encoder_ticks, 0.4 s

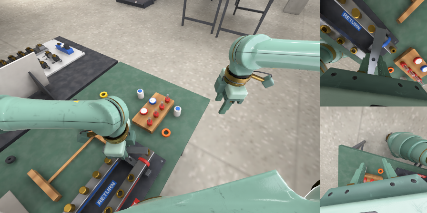R joints 93 68 -101 122 113 -97 10, 371 -302 221, 1 0 -100, -97 26 -1, 48. L joints 80 24 -101 120 102 -98 23, 310 56 152, 0 0 -100, 96 -27 0, 23. Torso joints 450. Base. Camera 106 -17 630, 59 -14 -79, -23 -97 0
3111,2818,898,3442,3339,949,2158,48,2959,2317,895,3415,3204,928,2315,23,450,0,0,2048

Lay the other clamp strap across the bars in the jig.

3111,2818,898,3442,3339,949,2158,48,2940,2318,897,3408,3189,924,2180,0,450,0,0,2048
